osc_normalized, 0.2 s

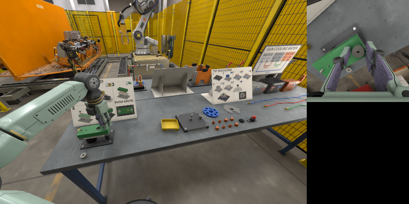R 685 132 119, 0 0 -100, -59 -81 0, 35. Base. Camera 241 -23 533, 79 -22 -57, -26 -96 0

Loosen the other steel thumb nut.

[0.000, 0.000, 0.006, -0.001, 0.001, -0.710, 0.41, 0.000, 0.000, 0.000]
